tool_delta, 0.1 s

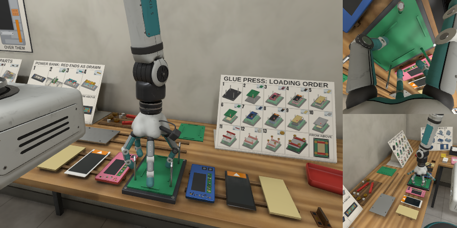R -47 310 492, 0 100 0, -98 0 22, 88, tips 0 -52 147, 113 -37 129, 30 42 146, -31 42 146, -111 -36 131. Base. Camera 361, 1 32 95, 100 -4 0

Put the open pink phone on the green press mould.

R500550496500500500501t500500500i500500500m501501500r499501500l498499498 B500500500
